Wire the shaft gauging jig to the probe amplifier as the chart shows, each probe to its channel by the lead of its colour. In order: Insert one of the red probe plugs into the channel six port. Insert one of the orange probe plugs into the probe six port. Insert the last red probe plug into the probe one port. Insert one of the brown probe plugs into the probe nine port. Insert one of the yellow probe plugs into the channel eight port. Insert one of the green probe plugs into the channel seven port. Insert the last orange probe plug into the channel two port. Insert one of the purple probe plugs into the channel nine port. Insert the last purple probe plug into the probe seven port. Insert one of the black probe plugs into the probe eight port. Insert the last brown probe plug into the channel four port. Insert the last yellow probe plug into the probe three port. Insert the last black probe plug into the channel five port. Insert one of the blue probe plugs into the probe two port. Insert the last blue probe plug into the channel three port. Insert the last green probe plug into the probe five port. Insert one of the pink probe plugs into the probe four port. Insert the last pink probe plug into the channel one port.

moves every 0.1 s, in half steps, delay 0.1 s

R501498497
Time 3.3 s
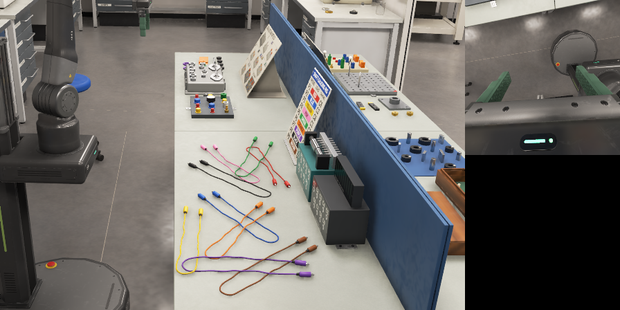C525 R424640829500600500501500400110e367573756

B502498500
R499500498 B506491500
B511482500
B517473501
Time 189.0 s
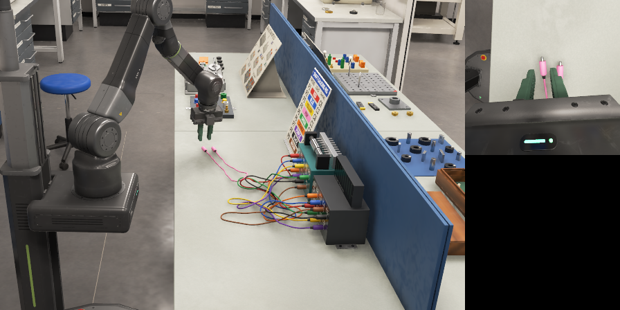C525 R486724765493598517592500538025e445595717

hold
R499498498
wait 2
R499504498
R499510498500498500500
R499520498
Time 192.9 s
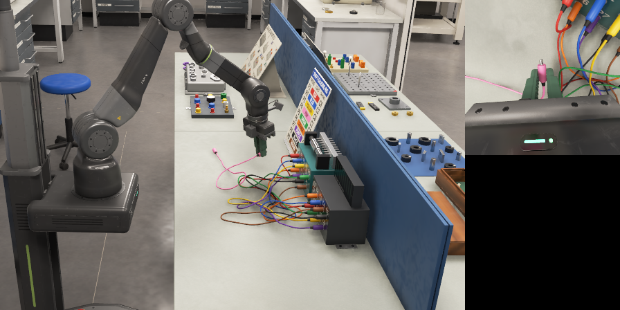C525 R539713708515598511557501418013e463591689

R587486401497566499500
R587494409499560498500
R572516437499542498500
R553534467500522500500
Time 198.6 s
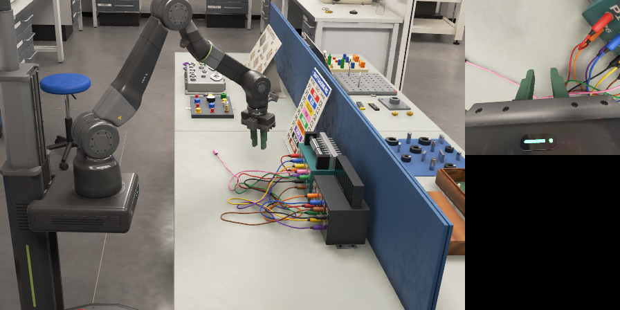C525 R535711720510599511579499439026e462592693

R414526586504438500500
R413528584504438500500
R415530583503438501500
R417530582503440501500
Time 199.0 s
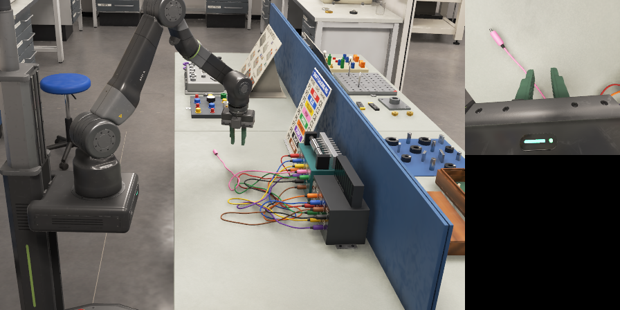C525 R515717740502599517599500487027e456592701

R419530578503444501500
R431524566503450501500
R448518549503464501500
R467510530503478501500
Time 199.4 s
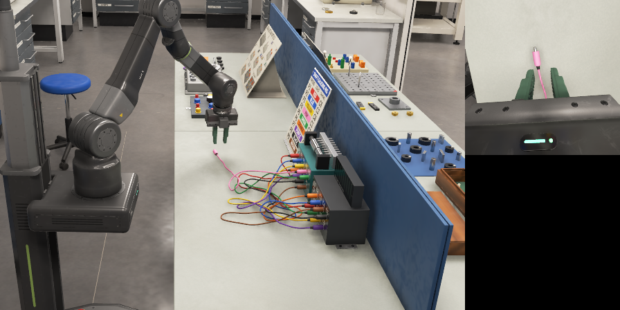C525 R499723756495598517597500526027e452594711

R484504512503490501500
hold
hold
R499498498500500500500
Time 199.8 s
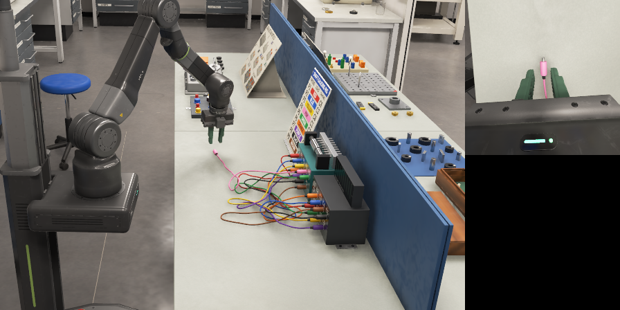C525 R496724759494598518595500532027e451595714

R499500498
R499506498
R501514497500502500500
R501526497500504500500
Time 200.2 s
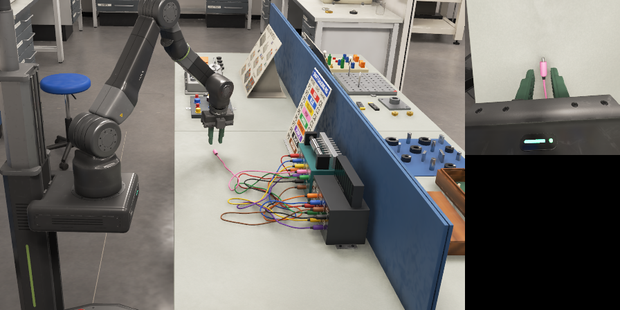C525 R496725759494598518595500532027e451596714

R500534496500504500500
R498536497500504500500
R499532498500504500500
R499524498500504500500
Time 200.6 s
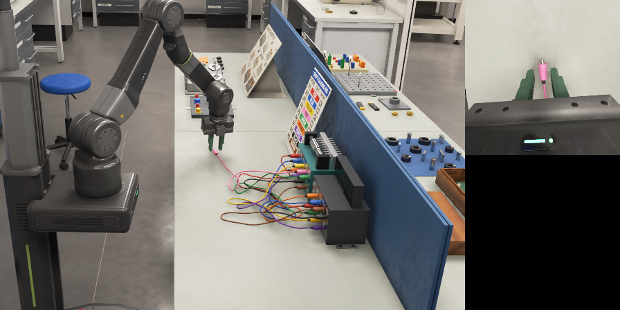C525 R497733759494598518596500529027e454599717

R501514497
hold
hold
R497498499500500500473
hold
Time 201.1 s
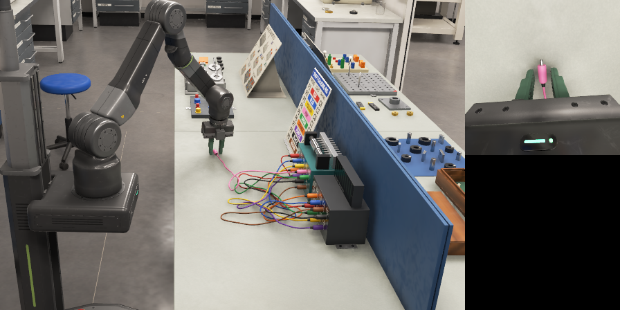C525 R497736759494598518596500528027e455601719

hold
hold
hold
hold
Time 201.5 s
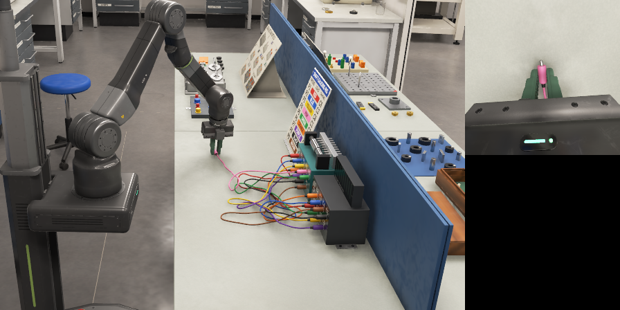C525 R497736759494598518596501528013e455602719

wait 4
R501498497
hold
hold
hold
R498484497
R499468494502502499500
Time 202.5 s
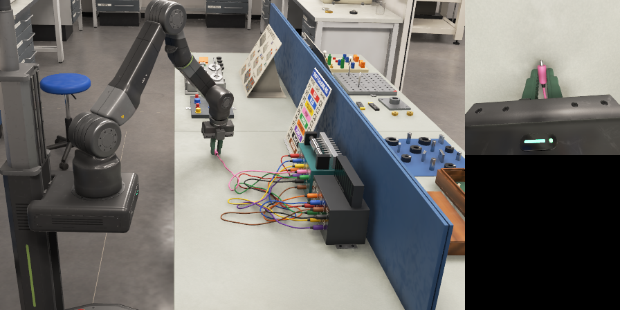C525 R497736759494598518596500528013e455602719

R511444477502510499500
R528430454500522500500
R547436424498536501500
R560454399498548501500
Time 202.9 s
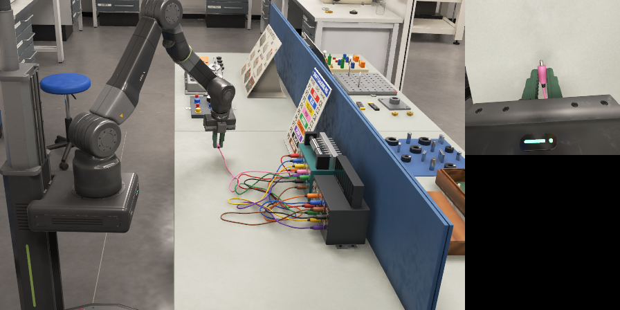C525 R500725754496598519598500520013e453595712

R565466389500554500500
R567470388499554498500
R569470387497554499500
R569470387497556499500
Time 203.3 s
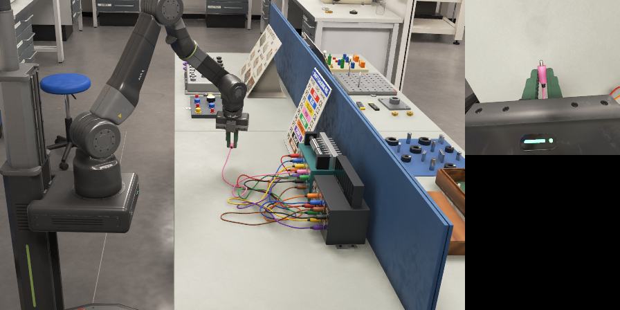C525 R514717732503598519599500483013e455589698

R569472387499556498500
R570476384499556498500
R570482384500556500500
R570488384500556500500
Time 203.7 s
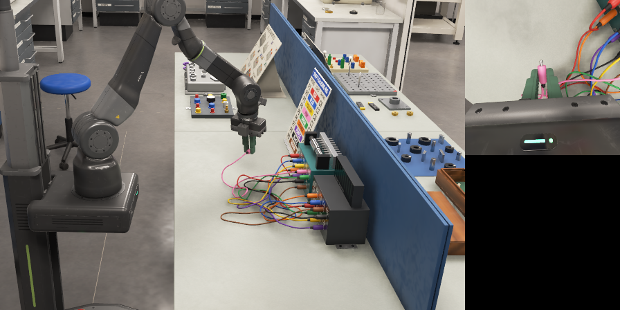C525 R529711708510598516584500445013e459588686

R568494383497556499500
R568496383497556499500
R570496384499556498500
R570496384500554500500
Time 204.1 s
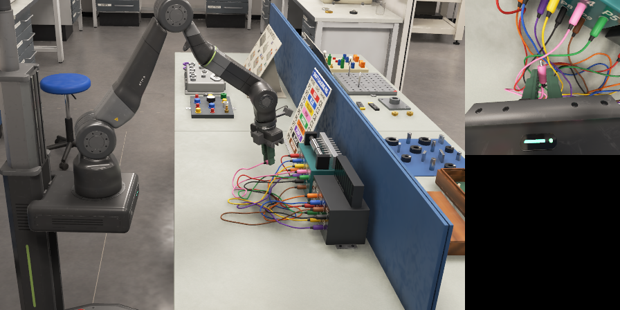C525 R544710683515598510554500416013e466590676

R570500384500554500500
R570508393499552498500
R561526427497536499500
R548540463497518499500
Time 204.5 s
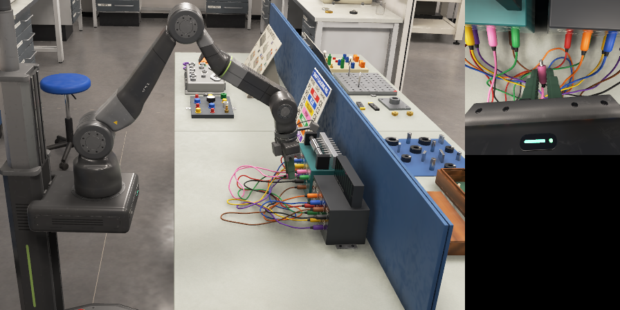C525 R559710659517598504517501401013e476596667

R529536489499508498500
R515522498
R506508501
hold
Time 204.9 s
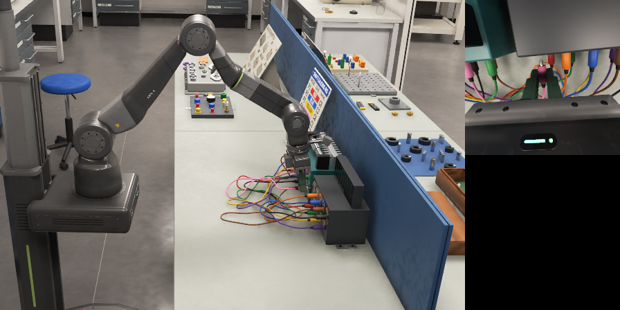C525 R566717655518598502508500400013e484603666

hold
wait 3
R497498502
hold
hold
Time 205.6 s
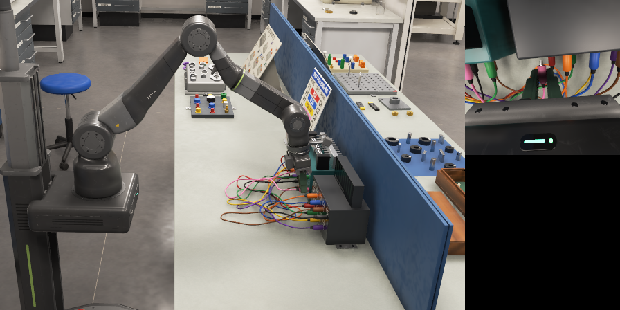C525 R567718655518598502508500400013e484603666

hold
R501498502
R506498501
R510498501
